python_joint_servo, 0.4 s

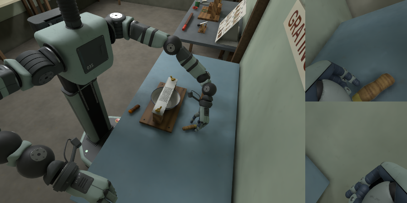R joints 154 75 24 110 24 5 -74, 557 -349 261, 40 11 -91, 88 23 41, 0, tips 18 37 67, 15 40 105, 5 37 63, -8 34 56. L joints 86 16 15 39 -40 -39 -24, 606 144 18, -29 -31 -91, -73 68 0, 25, tips 13 -13 105, 13 -65 105, 6 -36 62, -8 -34 55. Torso joints 741. Base. Camera 696 -377 751, -37 55 -75, 82 57 1
right.servo_j([2.693, 1.312, 0.423, 1.927, 0.415, 0.088, -1.283])
right.gripper.move(0.000)
right.move_thumb(0.018, 0.037, 0.067)
right.move_index(0.015, 0.040, 0.105)
right.move_middle(0.005, 0.037, 0.063)
right.move_ring(-0.008, 0.034, 0.056)
left.servo_j([1.505, 0.286, 0.263, 0.685, -0.693, -0.684, -0.418])
left.gripper.move(0.025)
left.move_thumb(0.013, -0.013, 0.105)
left.move_index(0.013, -0.065, 0.105)
left.move_middle(0.006, -0.036, 0.062)
left.move_ring(-0.008, -0.034, 0.055)
torso.move(0.741)
base.move(0.000, 0.000, 0.000)

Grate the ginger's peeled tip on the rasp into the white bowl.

right.servo_j([2.692, 1.312, 0.423, 1.927, 0.414, 0.088, -1.284])
right.move_middle(0.006, 0.036, 0.063)
right.move_ring(-0.008, 0.034, 0.055)
left.servo_j([1.458, 0.284, 0.298, 0.622, -0.691, -0.720, -0.430])
left.move_thumb(0.012, -0.013, 0.105)
left.move_middle(0.005, -0.036, 0.063)
